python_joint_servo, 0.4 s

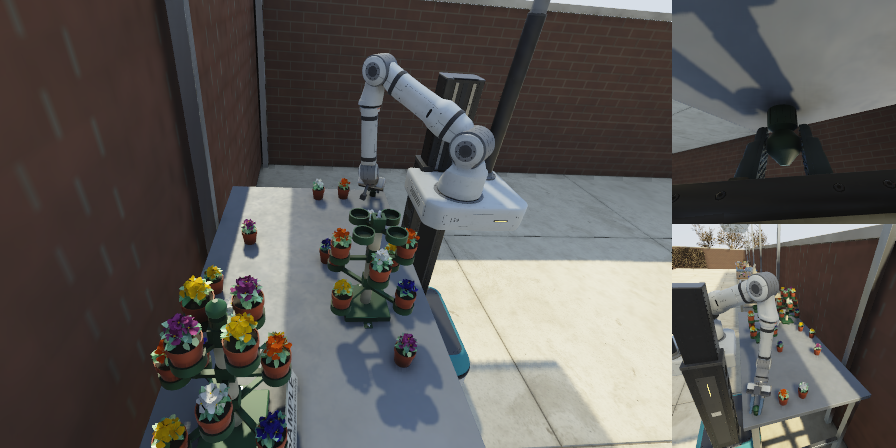R joints 132 60 127 -113 48 9, -321 -201 767, -64 30 -71, -42 -91 0, 30. Torso joints 562. Base. Camera 1070 -534 1506, -83 10 -55, 8 99 7
arm.servo_j([2.299, 1.053, 2.214, -1.980, 0.830, 0.158])
arm.gripper.move(0.030)
torso.move(0.562)
base.move(0.000, 0.000, 0.000)

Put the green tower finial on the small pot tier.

arm.servo_j([2.298, 1.010, 2.240, -1.966, 0.823, 0.139])
arm.gripper.move(0.000)
